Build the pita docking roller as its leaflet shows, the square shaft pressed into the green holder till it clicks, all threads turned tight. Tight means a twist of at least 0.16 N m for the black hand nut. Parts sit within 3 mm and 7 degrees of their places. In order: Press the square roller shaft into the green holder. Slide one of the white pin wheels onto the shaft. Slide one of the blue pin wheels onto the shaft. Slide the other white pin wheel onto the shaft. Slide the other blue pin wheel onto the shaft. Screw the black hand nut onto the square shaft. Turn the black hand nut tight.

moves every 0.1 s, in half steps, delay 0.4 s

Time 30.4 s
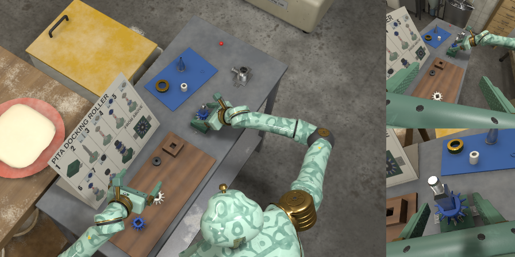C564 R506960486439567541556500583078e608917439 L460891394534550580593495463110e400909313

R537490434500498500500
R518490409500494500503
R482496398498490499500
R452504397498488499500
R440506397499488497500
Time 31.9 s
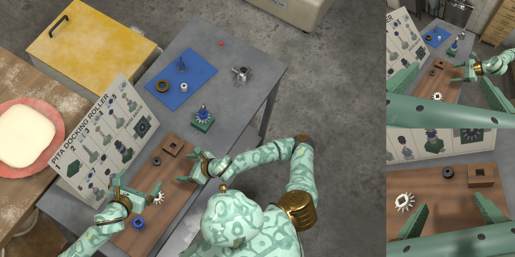C564 R487959428432568529538499592084e594929438 L460891394534550580593495463110e400909313

R475500452500494500500e460520481
R490500478
R497500495
hold
hold
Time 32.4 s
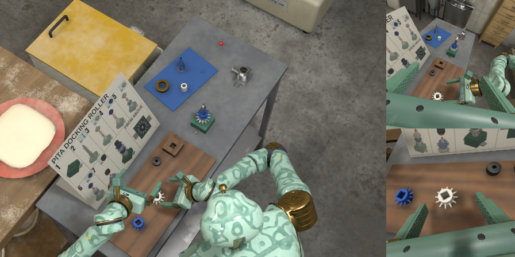C564 R473960404430568523530499595087e569939433 L460891394534550580593495463110e400909313

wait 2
R491512503499498502494
R477528505499496502485
R468542509500496500500
R463548510500496500496
R468546509500496500500
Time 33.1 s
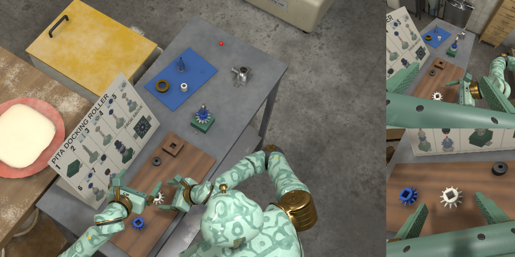C564 R473960404430568522530499595087e568939433 L460891394534550580593495463110e400909313

R479534506
R491518503
hold
hold
R503498499500500500475
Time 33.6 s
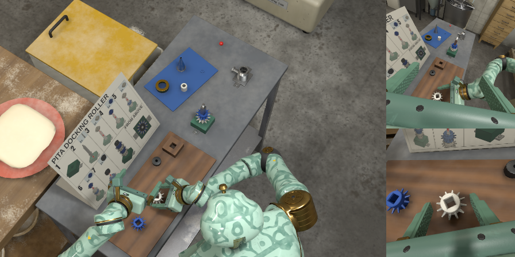C564 R464971406430568520526500596068e566941431 L460891394534550580593495463110e400909313

hold
hold
hold
hold
hold
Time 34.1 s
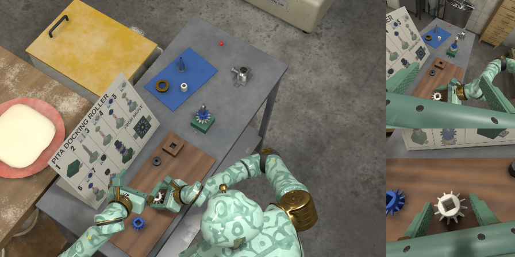C564 R464973406429568519526500596055e566942430 L460891394534550580593495463110e400909313

R503480503500504500500
R507458513500508500500
R520444538500512500500
R535442563500516500500
R543444583500518500500
R549448591500518500500
R550452593500518500500
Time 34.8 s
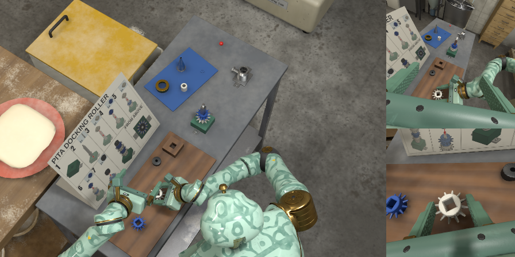C564 R465967409430568522530500595055e566940431 L460891394534550580593495463110e400909313

R549454591500518500500
R549454591500518500500e553464517
R549452591502518501500
R551452591502520501500
R549452591500518500500
